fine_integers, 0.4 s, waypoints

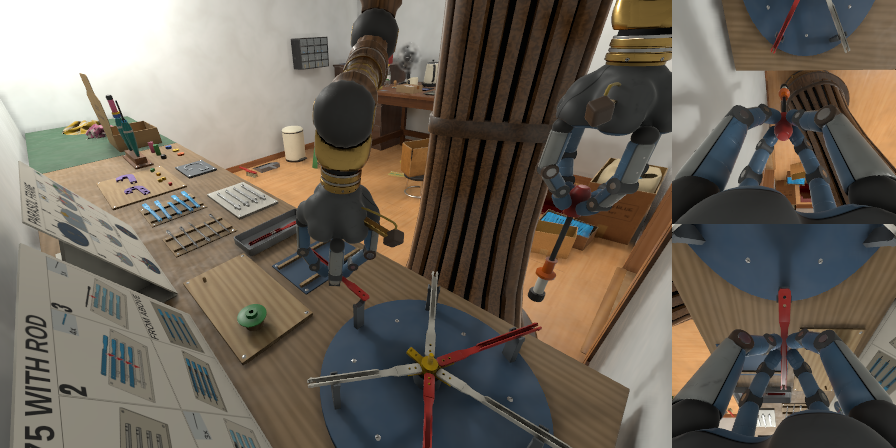R 545 -236 118, -5 -12 -99, 39 -91 9, 15, tips 0 -18 179, 18 0 178, 1 17 178, -17 -1 178. L 414 114 261, 0 0 -100, 37 -93 0, 19, tips 0 18 179, 19 0 178, 0 -20 179, -19 0 179. Base. Camera 930 -41 484, -76 -37 -53, -41 91 -5
54462,-23635,11833,29667,6049,-1109,1520,0,-1752,17854,1822,21,17824,83,1728,17834,-1729,-62,17832,41420,11383,26074,-30838,-5973,-5,1859,0,1809,17862,1933,-18,17840,-19,-2011,17912,-1919,6,17850,0,0,0

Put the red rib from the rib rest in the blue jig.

57642,-16651,11739,29501,6016,-1365,45,0,-1325,17647,1221,-247,17523,-101,1122,17533,-1129,205,17532,41455,11349,26082,-30842,-5976,15,376,200,409,17062,-207,-62,16594,2,273,16546,291,-95,16541,15,4,-1
